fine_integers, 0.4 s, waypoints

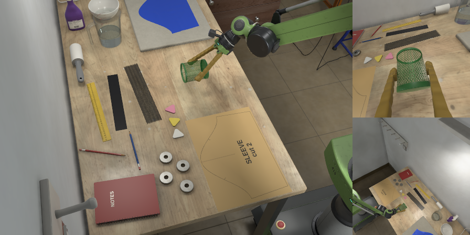R 572 -572 85, 73 1 -69, 1 -100 0, 81. Camera 931 426 1163, -16 -58 -80, -96 27 0
57193,-57236,8460,-28792,-54,-12412,8098

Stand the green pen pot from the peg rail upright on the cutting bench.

57240,-57228,5143,-28789,-54,-12404,7192
